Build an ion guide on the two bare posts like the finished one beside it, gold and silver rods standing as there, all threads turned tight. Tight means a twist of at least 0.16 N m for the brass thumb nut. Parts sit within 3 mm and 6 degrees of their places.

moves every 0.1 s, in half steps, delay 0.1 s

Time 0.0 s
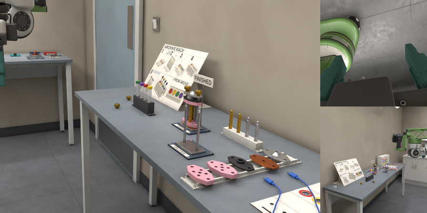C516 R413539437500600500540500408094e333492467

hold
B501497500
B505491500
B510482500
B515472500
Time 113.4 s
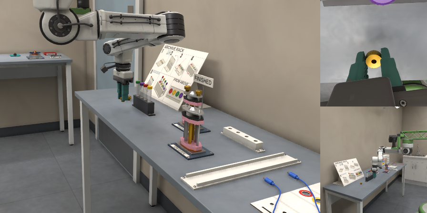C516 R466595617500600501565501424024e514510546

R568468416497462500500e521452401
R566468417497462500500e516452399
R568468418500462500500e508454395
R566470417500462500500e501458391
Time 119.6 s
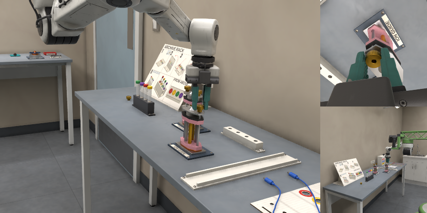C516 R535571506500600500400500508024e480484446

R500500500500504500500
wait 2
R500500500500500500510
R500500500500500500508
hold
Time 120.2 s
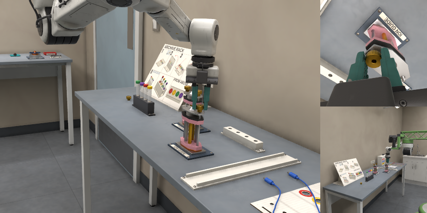C516 R535571506500600500401500513024e480484446

hold
hold
R500500500
R500500500500476500500
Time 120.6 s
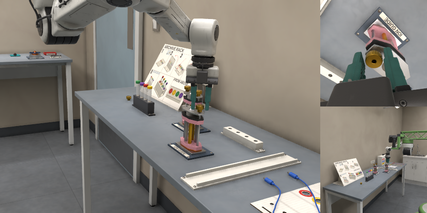C516 R535572506500600500401500513032e480484446

R500500500500432500500e498508496
R500498500500400500500
R500498500500390500500e498512493
R500500500500388500500
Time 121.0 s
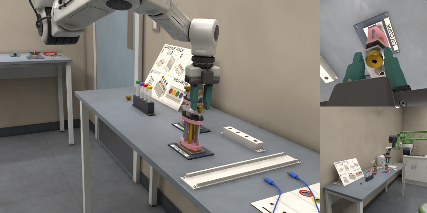C516 R535571506500600500412500453032e479486445

R500500500500386500500e498514493
R500500500500386500500
R499498499500388500500e498510496
R500500500500388500500
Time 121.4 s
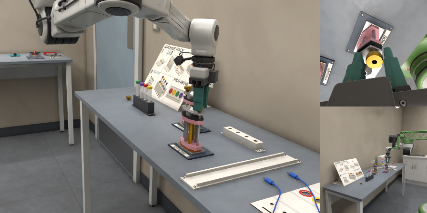C516 R535572506500600500475500403032e479489444

R499498501500388500500e500508497
R499500501500388500500
R499500499500388500500e498510496
R500500500500386500500
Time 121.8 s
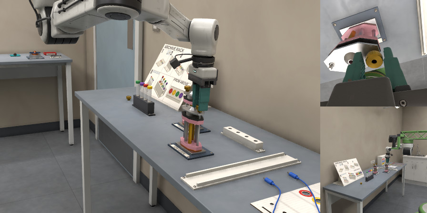C516 R535572506500600500553500415032e479492443

R500498500499386499500e500504500
R500500500499388499500
R500500500500388500500
R500498500500388500500e500510497
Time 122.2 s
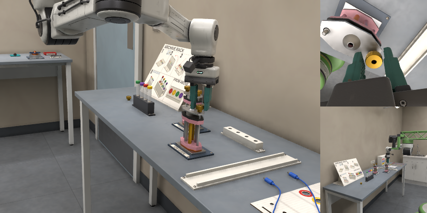C516 R535572506500600500598500481032e479494443

R500498500500388500500
R499500499500388500500e498508496
R500500500500388500500
R500500500499386499500e501502501
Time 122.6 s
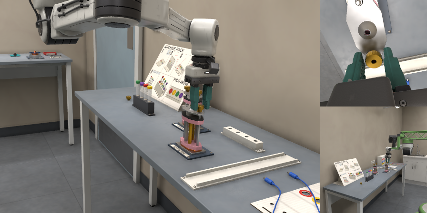C516 R535571506500600500581500559032e479496442

R500500500500386500500
R500498500500388500500
R500498500500388500500e498508496
R500500500500388500500
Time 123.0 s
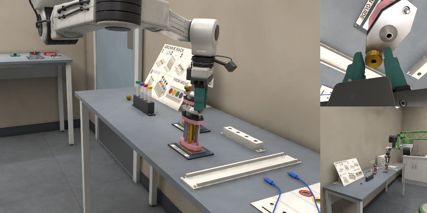C516 R535571506500600500512500599032e479497442

R500500500500388500500e500502500
R500500500500406500468
R497498500500438500500
R499498501501468499500
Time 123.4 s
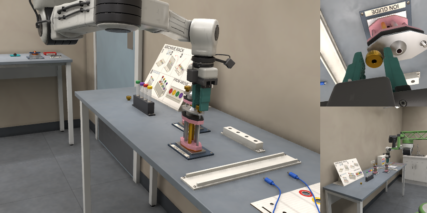C516 R535571506500600500449500586029e479498442

R500500500
R500500500500522500500
R500500500500564500500e500494500
R500500500500594500500
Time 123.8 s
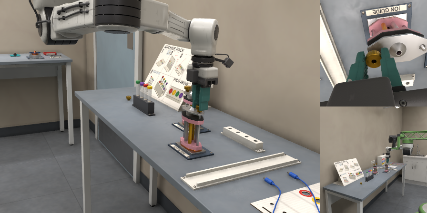C516 R535571506500600500463500593024e479498441

R500500500500606500500e502488504
R500500500500608500500
R500500500500606500500
R500500500500606500500e500494500
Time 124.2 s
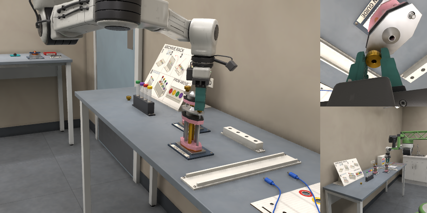C516 R535571506500600500538500593024e479497442

R500500500500608500500
R500500500500608500500e502486504
R500500500500606500500
R500500500500606500500
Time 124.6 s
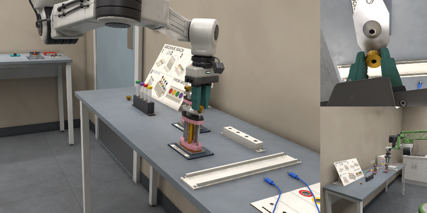C516 R535571506500600500592500539024e479495442

R500500500500606500500e500488503
R500500500501608499500
R500500500501608499500
R500500500500606500500e500488503
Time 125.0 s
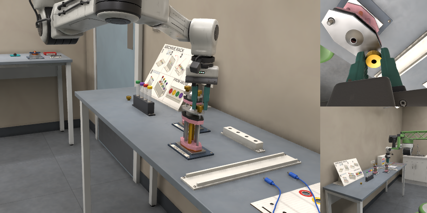C516 R535571506500600500593500463024e479493443

R500500500500606500500
R500500500500606500500
R500498500500606500500e500490503
R500498500500608500500
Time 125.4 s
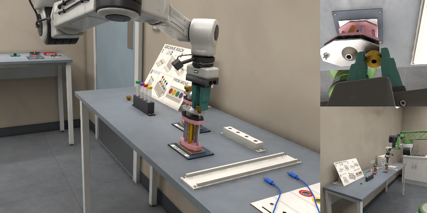C516 R535571506500600500541500409024e479491443

R500498500500608500500e500482506
R500498500500606500500
R500498500500606500500
R500498500500606500500e500488503
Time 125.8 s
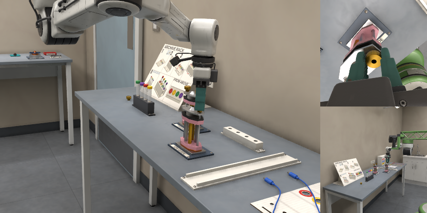C516 R535571506500600500466500406024e479489444

R500498500500608500500
R500498500500608500500e499484504
R500498500500606500500
R500498500500606500500e499484504
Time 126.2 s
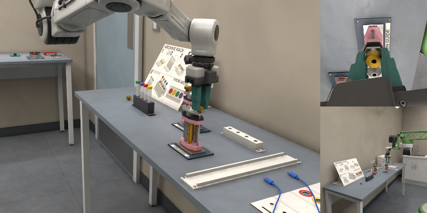C516 R535571506500600500410500457024e479486445

R500498500501608499500
R500498500500584500500e500486506
R500498500500542500500
hold
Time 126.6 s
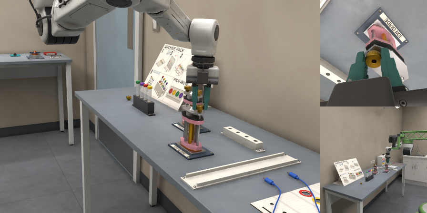C516 R535571506500600500401500513024e479483446

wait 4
R500496500
hold
hold
R500496500500500500510
R500496500500500500508
hold
hold
hold
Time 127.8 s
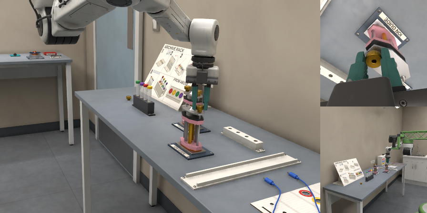C516 R535571506500600500401500513032e479483446

hold
R499500499500476500500
R500500500500432500500
R499500501500400500500e500512494
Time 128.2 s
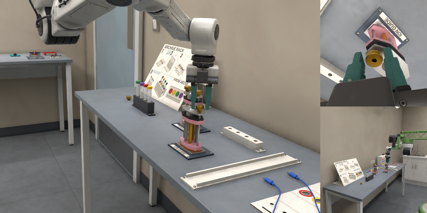C516 R535571506500600500400500501032e479485446

R500500500500390500500
R499500499500388500500e500510497
R500500500500386500500
R499498501500386500500
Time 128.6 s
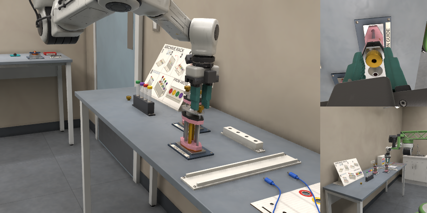C516 R535571506500600500430500429032e479487445

R500500500500388500500e500514494
R500500500500388500500
R500500500500388500500e500508497
R500500500500388500500
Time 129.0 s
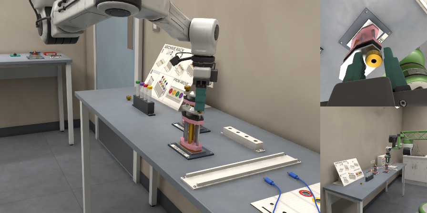C516 R535571506500600500504500400032e479490444

R500500500500386500500
R500500500500386500500e500510497
R500498500499388499500
R499498501499388499500e498508496
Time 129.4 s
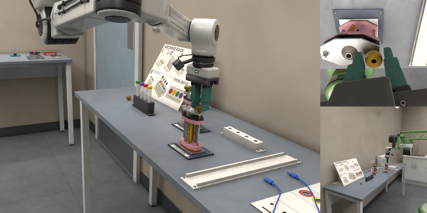C516 R535571506500600500576500435032e479493443

R499500501500388500500
R500500500500386500500e498510496
R501500499500386500500
R499500499500388500500e499504499
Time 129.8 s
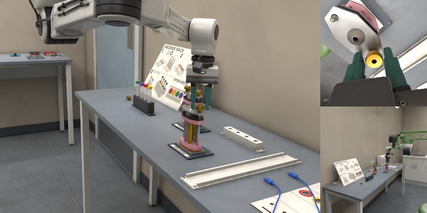C516 R535571506500600500599500512032e479495442

R499500499500388500500
R500498500500388500500e500508497
R500498500500388500500
R500500500499388499500e501504501
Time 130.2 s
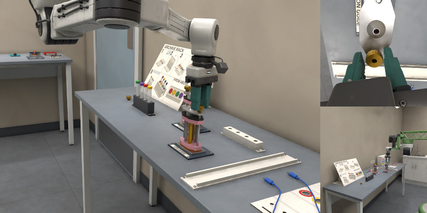C516 R535571506500600500560500580032e479497442

R500500500500386500500
R499498501500386500500e500504500
R500498500500388500500
R500500500500406500468
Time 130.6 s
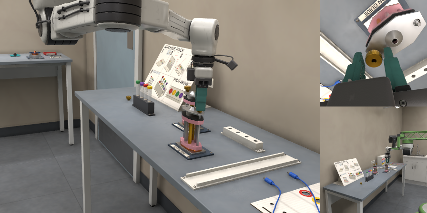C516 R535571506500600500482500598032e479498442

R500502500500438500500e500502500
R499500499500470500500
R499500499500490500500
R500500500500520500500
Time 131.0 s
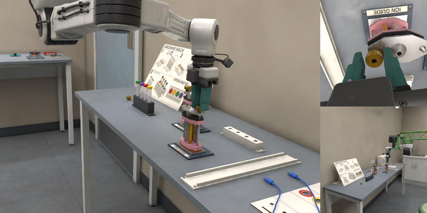C516 R535571506500600500445500584031e479498442

R499500501500564500500
R500500500500596500500e500494500
R500500500500606500500
R500500500500606500500e500492500
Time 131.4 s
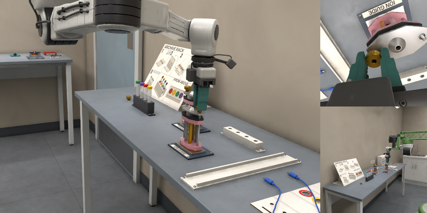C516 R535571506500600500491500600024e479498442

R500500500500606500500
R500500500500606500500e500488503
R500498500500608500500
R500498500500608500500
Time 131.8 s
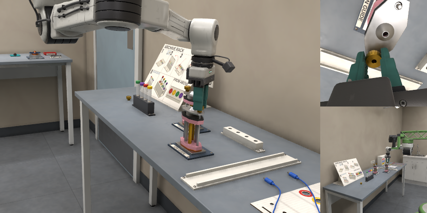C516 R535571506500600500563500578024e479496442

R500498500500606500500e500490503
R500498500500606500500
R500498500500606500500
R500498500500608500500e500486503
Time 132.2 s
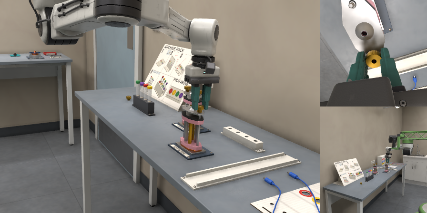C516 R535571506500600500599500511024e479495442

R500498500500608500500
R499498499500606500500
R499498499500606500500e499490501
R499498499500606500500
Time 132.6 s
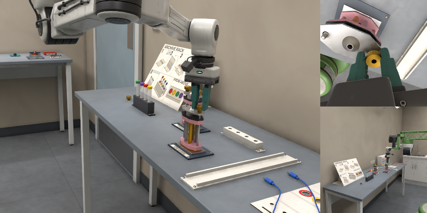C516 R535571506500600500579500438024e479493443

R500498500500608500500e499488501
R500498500500608500500
R499498499500606500500e500484506
R499498499500606500500
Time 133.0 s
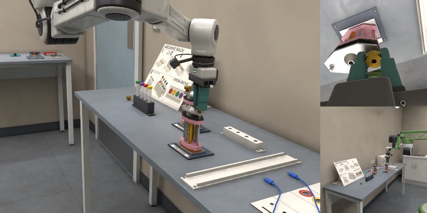C516 R535571506500600500513500401024e479490444

R500498500500606500500e502482507
R500498500500606500500
R500498500500608500500
R500498500500608500500e500490503
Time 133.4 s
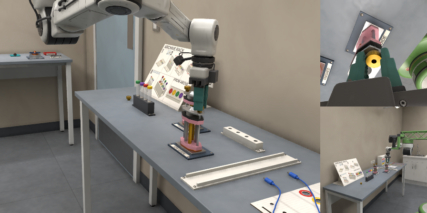C516 R535571506500600500440500420024e479488445

R500498500500606500500e500482506
R500498500500606500500
R500498500500608500500e499484504
R500498500500584500500
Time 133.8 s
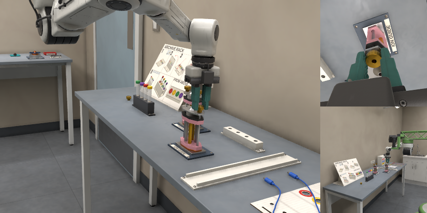C516 R535572506500600500401500485024e480485446

R500498500500542500500
hold
hold
R500498500500500500510
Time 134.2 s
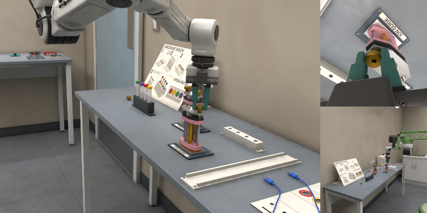C516 R535572506500600500401500514024e480484446

R500498500501500499509
hold
R500498500500500500500
R499500501499492501500
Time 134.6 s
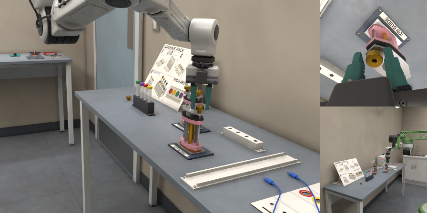C516 R535571506500600500401500514033e479484446

R499500501500454500500
R500500500500414500500e498510496
R499500499500392500500
R500498500500388500500e498508496
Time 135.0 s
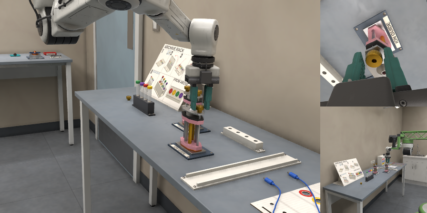C516 R535571506500600500407500463033e479486445

R500498500500388500500
R500500500500386500500
R499502499500386500500e498516493
R500500500500388500500
